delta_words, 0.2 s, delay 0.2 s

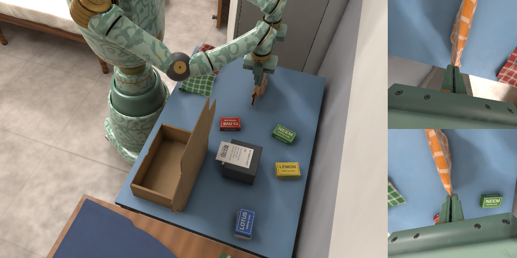R 241 932 851, 9 100 -4, 93 -10 -35, 2. L 299 933 1018, 9 100 -4, -93 10 34, 2. Base. Camera 1063, 0 83 56, 100 0 0

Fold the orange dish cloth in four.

R right 28 up 10 near 6 tipnear 2 tipright 5 open 1 L right 28 up 10 near 6 tipnear 2 tipright 5 open 1 B500500500
